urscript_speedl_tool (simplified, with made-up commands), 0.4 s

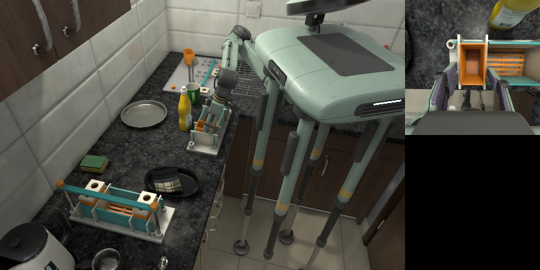R 33 799 992, -25 97 5, 26 1 97, 63. Base. Camera 907, 0 65 76, 100 0 0

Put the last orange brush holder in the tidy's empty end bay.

speedl(in_tool([0.026, 0.078, -0.099, 0.03, -0.08, -0.19]), a=5)
rq_move(122)
set_base([0.000, 0.000, 0.000])
